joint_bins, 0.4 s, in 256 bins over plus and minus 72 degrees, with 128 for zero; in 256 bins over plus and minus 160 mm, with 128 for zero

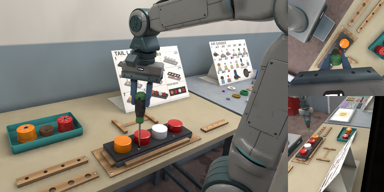R joints -28 -12 -18 117 -4 73 -119, 370 38 1075, 1 0 -100, 76 65 1, 31. Torso joints 430. Base. Camera -117 388 1351, 74 -55 -40, -57 -82 6

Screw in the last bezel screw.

140 129 138 128 130 127 214 50 128 128 128 128
